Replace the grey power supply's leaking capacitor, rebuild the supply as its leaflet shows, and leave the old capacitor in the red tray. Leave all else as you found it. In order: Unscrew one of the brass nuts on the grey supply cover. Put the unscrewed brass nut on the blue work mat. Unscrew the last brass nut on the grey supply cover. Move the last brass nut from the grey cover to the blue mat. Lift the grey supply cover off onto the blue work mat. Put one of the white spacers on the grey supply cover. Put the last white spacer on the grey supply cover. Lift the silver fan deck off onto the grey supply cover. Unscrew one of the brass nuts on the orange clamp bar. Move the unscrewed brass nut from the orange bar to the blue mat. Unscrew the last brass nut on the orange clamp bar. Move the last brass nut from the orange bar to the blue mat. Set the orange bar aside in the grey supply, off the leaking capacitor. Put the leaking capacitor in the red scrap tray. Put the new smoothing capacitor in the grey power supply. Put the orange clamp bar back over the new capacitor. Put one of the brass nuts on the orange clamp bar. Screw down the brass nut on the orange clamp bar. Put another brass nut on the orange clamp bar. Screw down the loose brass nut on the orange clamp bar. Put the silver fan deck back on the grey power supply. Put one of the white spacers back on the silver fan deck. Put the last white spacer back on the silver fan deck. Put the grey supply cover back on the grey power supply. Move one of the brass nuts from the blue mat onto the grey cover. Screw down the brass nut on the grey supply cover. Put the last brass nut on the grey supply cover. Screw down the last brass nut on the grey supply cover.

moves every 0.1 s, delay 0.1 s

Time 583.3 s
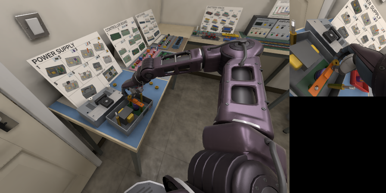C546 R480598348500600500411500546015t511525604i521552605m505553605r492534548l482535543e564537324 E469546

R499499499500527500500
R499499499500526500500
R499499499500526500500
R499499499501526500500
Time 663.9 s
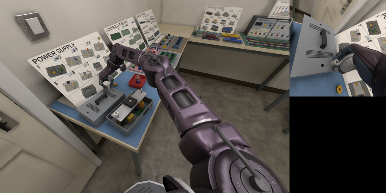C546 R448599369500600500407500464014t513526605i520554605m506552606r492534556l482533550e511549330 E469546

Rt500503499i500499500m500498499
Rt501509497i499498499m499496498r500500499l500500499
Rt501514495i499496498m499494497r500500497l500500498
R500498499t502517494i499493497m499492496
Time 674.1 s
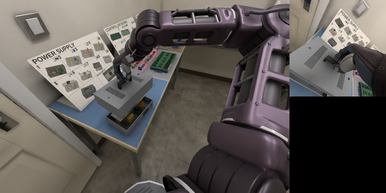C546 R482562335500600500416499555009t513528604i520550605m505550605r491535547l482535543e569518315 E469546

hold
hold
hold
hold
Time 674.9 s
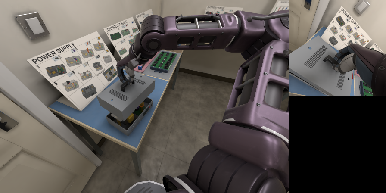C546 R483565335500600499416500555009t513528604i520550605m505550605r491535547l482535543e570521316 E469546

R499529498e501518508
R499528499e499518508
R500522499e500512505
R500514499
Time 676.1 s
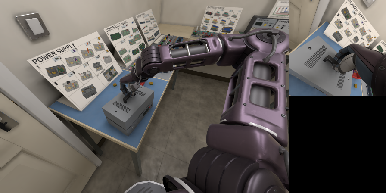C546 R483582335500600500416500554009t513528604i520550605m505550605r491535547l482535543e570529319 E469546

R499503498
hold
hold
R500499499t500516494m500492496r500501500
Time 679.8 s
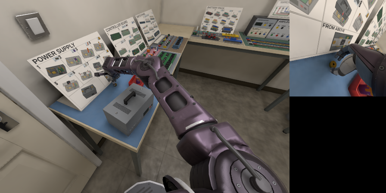C546 R449613393500600500476500597032t513517605i520561605m505562605r492534555l482533550e506551328 E469546

hold
R500502498
hold
hold
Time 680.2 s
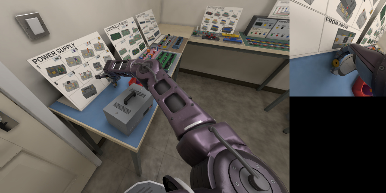C546 R449615393500600500476500597032t513517605i520561605m505562605r492534555l482533550e506552328 E469546

hold
Rt500505500i500495500m500495500
R499499499
Rt500505500i500495500m500495500
Rt500505500i500495500m501495500
Ri500495500m501495500
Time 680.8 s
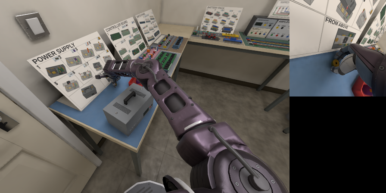C546 R449615393500600500476500597022t513522605i520556605m505557605r492534555l482533550e506553328 E469546

Rt499502500i500495500m500495500
Rt500502499i499499499m500498499
Rt500510497i499497499m499496498r500500499l500500499
Rt502517495i499495498m500494497r500500497l501500498
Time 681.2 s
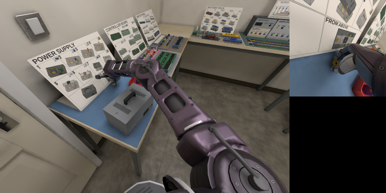C546 R449615393500600500476500597019t513522605i520553605m505554606r492534555l482533550e506553328 E469546

R500498499t502520493i499492497m500492496
R500491498500499500500t502518494m500491496l501500498
R501483496500497500500i498491497r500500498l501500498
R503480488500488500500t501517495r500500498e522479506
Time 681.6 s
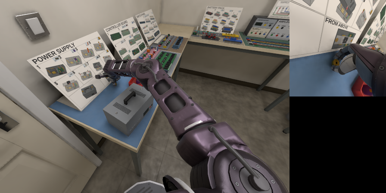C546 R449613393500600500475500597016t513525604i521553605m506554605r492534552l483533548e507550329 E469546

R506481478500478500500r500500498l500500498e536475508
R509481467500468500500e548476508
R511478459500460500500r500500498l500500498e553481506
R512476455500455500500e553487503
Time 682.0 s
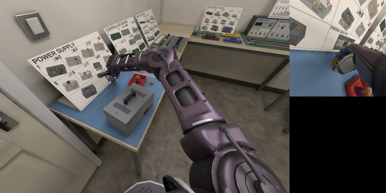C546 R452605384500600500445500584016t513525604i520553605m505554605r492534550l482533546e524541332 E469546

R512475454500453500500e546495501
R511476454499453500500r500501498l500501499
R511476454499453500500
R512476455499454500500
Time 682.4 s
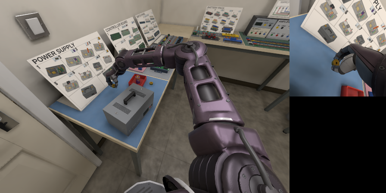C546 R457596366501600500407500536016t513525604i520553605m505554605r492534548l482533544e540540332 E469546

R512476454499453500500
R512476454499453500500e509503499
R512477455499453500500e504500499
R511480454499453500500e498500500
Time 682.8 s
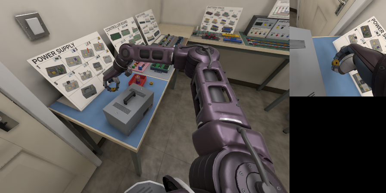C546 R462587349500600501403500474016t513525604i520553605m505554605r492534548l482534544e544542331 E469546

R511485454499453500500e492498501
R511489453499453500500e490490500
R511491455499453500500e488480498
R511493457499456500500e485475497
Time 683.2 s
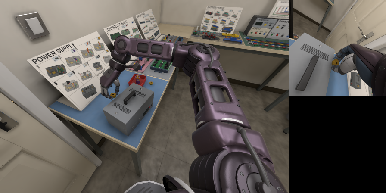C546 R467582331500600500437500422016t513525604i520553605m505554605r492534548l482534544e541538331 E469546

R510494462500461499500e484475496
R507495471500471499500e486478496
R505496480499480499500e489482496
R502498489499490500500e494488497
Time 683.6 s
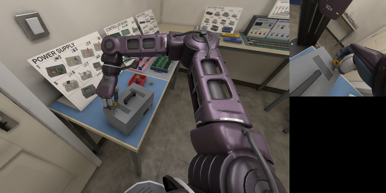C546 R470580319500600500480500402016t513525604i520553605m505554605r492534548l482534544e536529330 E469546

hold
hold
hold
hold
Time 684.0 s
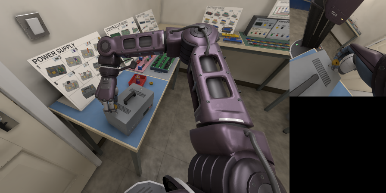C546 R471579317500600500485500401016t513525604i520553605m505554605r492534548l482534544e535528329 E469546

R500503499
R500507500
R500511500
R500513500
R500511499
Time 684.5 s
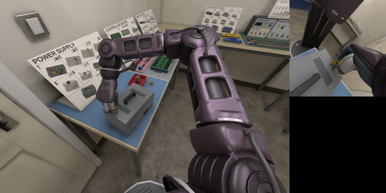C546 R471583317500600500485500401016t513525604i520553605m505554605r492534548l482534544e535530330 E469546

R500508499
hold
hold
hold
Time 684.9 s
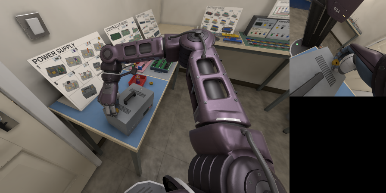C546 R471586317500600500485500401016t513525604i520553605m505554605r492534548l482534544e535531331 E469546

R499499499500511500500
R499500499500524500500e519495497
R500500499500539500500
R500499499500549500500
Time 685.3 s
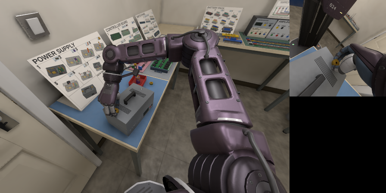C546 R471586317500600500471500404016t513525604i520553605m505554605r492534548l482534544e539531330 E469546

R500499499500555500500
R500499499500557500500
R499499499500553500500
R499499499500547500500
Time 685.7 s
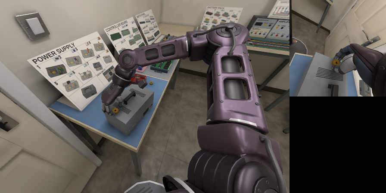C546 R471586317501600500411501454016t512525604i520554605m505555605r492534548l482534544e554523325 E469546

R499500499500542500500e491447475
R499499498500536500500e485452477
R500499498500531500500e490474486
R500500498500528500500e501500500
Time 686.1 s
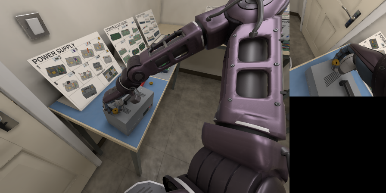C546 R471586317501600500400501501016t512525604i520553605m505555605r492534548l482534544e552509318 E469546

R500500499500532500500t504517494i499492498m499490496r500501499l500501499e504519511
R499500499500543500500e499530520
R499499499500553500500e480521518
R499499499500557500500e459500509
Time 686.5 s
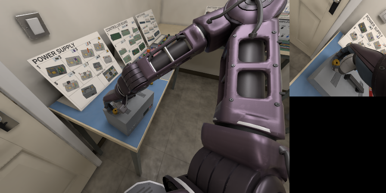C546 R471586317501600499415501553016t512526604i521554605m505555605r492535547l482535543e549515322 E469546

R498499499501558500500e443479496
R498499498501558500500e433462480
R499499499500558500500e432456465
R499499499500558499500e434459457
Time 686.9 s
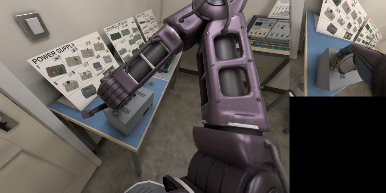C546 R471586317500600500476500597016t513526604i521554605m505555605r492535547l482535543e525503315 E469546

R499498499500558499500e445477465
R499498499500558499500e455492476
R500498499500558500500e461496478
R500498499500558500500e466500481
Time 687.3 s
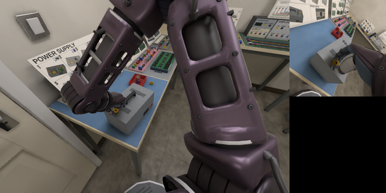C546 R471586317500600500552500585016t513525604i521554606m505554605r492535547l482535543e506497304 E469546

R499497499500549500500e473500483
R499497499500528500500
R499497498500510500500i498490497r499501500
hold
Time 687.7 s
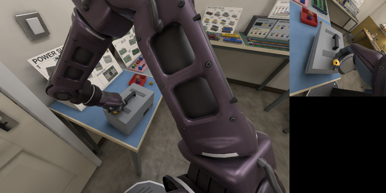C546 R471585317500600500589500545016t513525604i521554606m504554605r492535547l482535543e499497300 E469546

hold
R500498498500497500500t502514496i498492497m500492497
R501499498500492500500t501506499i499497499m500497499
R501499499500474500500t500499500i500501500m500501500
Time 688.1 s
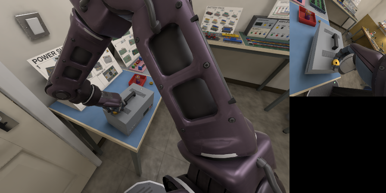C546 R471585317500600500588500547016t513525604i521554605m504554605r491536547l482535543e499497299 E469546

R500499499500455500500t499498500i500503500m500503500
R501499498500444500500t499497500i500504500m500504500e528490505
R501499498500441500500m500503500e540500521
R500499499500441501500i500503500
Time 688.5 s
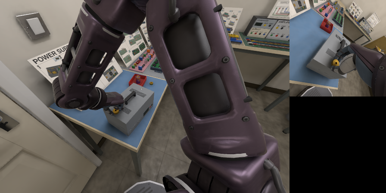C546 R471585317501600500546500589023t513522605i521557606m504558605r491536547l482535543e510494303 E469546

R499500500500441501500i500501500r500500503l501498502e555514532
R499500499500440501500t500499500m501500500r500499504l500499505e565530539
R499500499500440501500r500498506l500499503e576549545
R500500500501441501500l500500502e576558537
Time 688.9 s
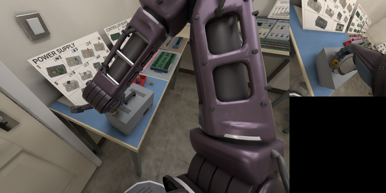C546 R471585317500600499476501597025t513521605i521559606m505559606r491536549l482533545e526499313 E469546

R500500501501442501500r500500503l500500501e569555523
R500500500501446500500r500500502e552539509
R499500500500450500500l501500501
R499499500500453500500r500500501l501500501
